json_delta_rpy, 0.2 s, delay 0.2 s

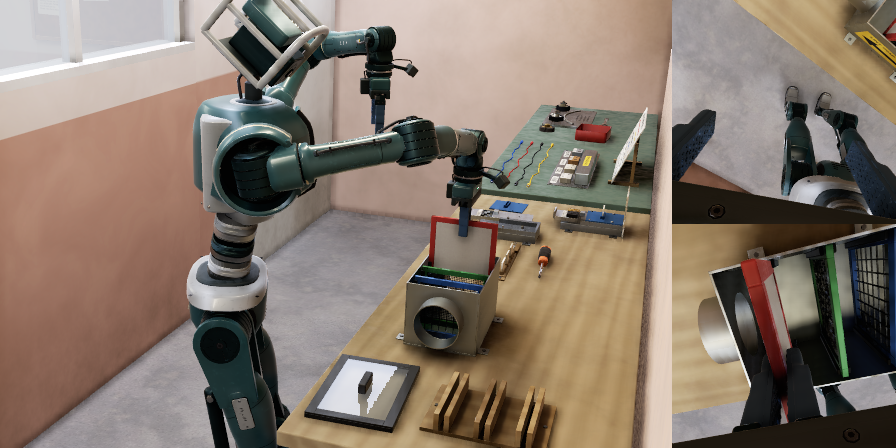R 515 40 225, 0 0 -100, -38 -92 0, 7. L 322 258 426, 1 0 -100, 0 -100 0, 110. Base. Camera 125 -1867 870, 5 95 -31, 100 -4 3

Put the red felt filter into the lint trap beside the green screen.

{"right": {"position": {"x": 0.8, "y": 0.0, "z": -33.8}, "grip": 0.00}}
